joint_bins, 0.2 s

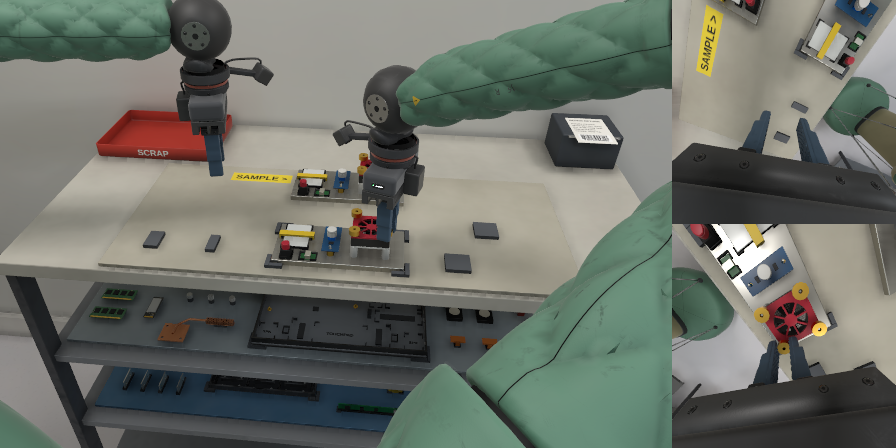R joints 131 40 -135 118 -68 64 160, 679 -193 74, 0 0 -100, 99 -17 0, 16. L joints 106 39 -96 111 103 -89 3, 701 88 141, 0 0 -100, -93 -36 0, 38. Torso joints 483. Camera -11 -280 569, 79 19 -58, 24 -97 1

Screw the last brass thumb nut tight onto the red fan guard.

128 128 128 128 128 128 129 15 128 128 128 128 128 128 128 88 128
